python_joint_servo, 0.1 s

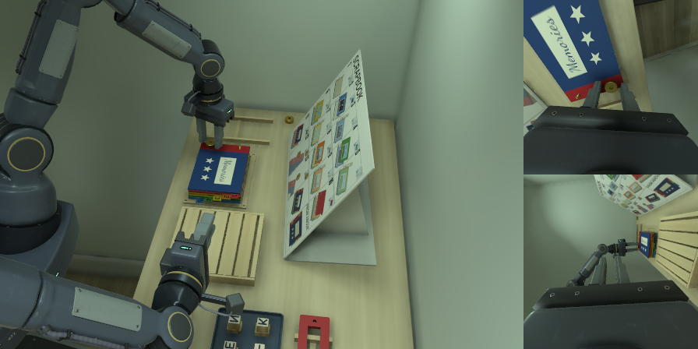R joints -7 51 5 91 79 68 133, 493 113 216, -8 100 0, 0 0 -100, 15. L joints 49 20 4 98 -20 49 -137, 334 524 55, 0 0 -100, -97 24 0, 36. Torso joints 466. Base. Camera 784 -551 966, -21 72 -66, 95 30 2
right.servo_j([-0.126, 0.889, 0.093, 1.581, 1.372, 1.181, 2.323])
right.gripper.move(0.015)
left.servo_j([0.857, 0.351, 0.072, 1.714, -0.355, 0.853, -2.397])
left.gripper.move(0.036)
torso.move(0.466)
base.move(0.000, 0.000, 0.000)

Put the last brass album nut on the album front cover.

left.servo_j([0.829, 0.326, 0.059, 1.683, -0.384, 0.862, -2.341])
